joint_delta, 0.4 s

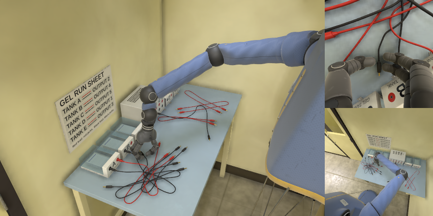R joints 70 24 -95 87 -65 -18 90, 770 -2 6, 8 16 -98, 51 84 18, 16, tips 0 -20 158, 15 19 160, -15 19 160. Torso joints 904. Base. Camera 136 843 1016, 43 -71 -55, -86 -51 -2

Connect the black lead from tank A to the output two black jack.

R503499492495507505498502t500498501i500500500m500500500
